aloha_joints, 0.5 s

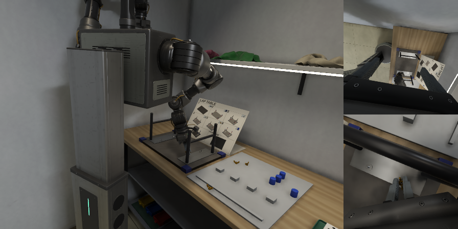R joints 79 -1 -137 109 -69 -23 100, 355 -179 50, 9 -33 -94, -97 -25 -1, 12. L joints 159 21 -135 97 -76 60 31, 450 260 643, 0 0 -100, 90 -44 0, 110. Torso joints 877. Base. Camera -601 -594 573, 83 47 -29, 51 -86 6
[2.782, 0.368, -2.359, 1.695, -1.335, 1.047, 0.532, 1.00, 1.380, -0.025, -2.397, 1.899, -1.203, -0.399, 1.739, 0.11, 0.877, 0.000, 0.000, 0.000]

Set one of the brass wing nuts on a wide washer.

[2.781, 0.367, -2.359, 1.695, -1.335, 1.047, 0.533, 1.00, 1.364, -0.021, -2.404, 1.878, -1.193, -0.409, 1.720, 0.00, 0.877, 0.000, 0.000, 0.000]
